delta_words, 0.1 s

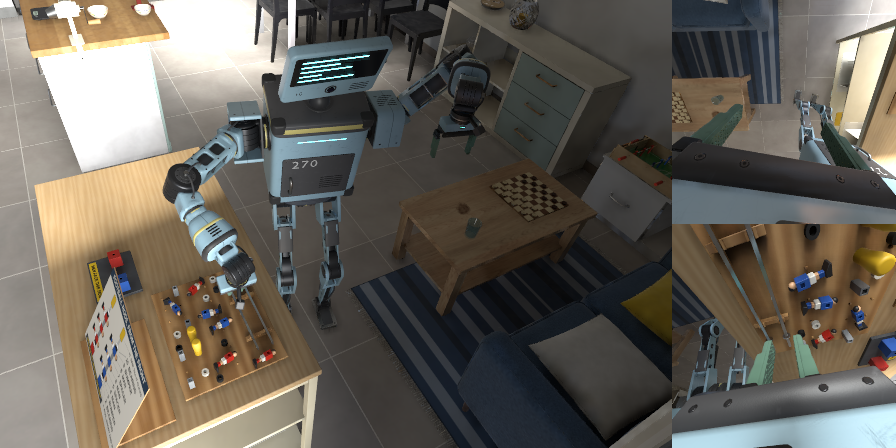R -228 1250 925, -17 93 33, -90 0 -44, 27. L 432 890 1236, 0 100 0, -97 0 -25, 110. Base. Camera 1403, 5 71 70, 100 -8 0

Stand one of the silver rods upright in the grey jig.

R right 39 down 36 away 12 tipaway 3 ccw 2 tipleft 1 L right 0 B500500500
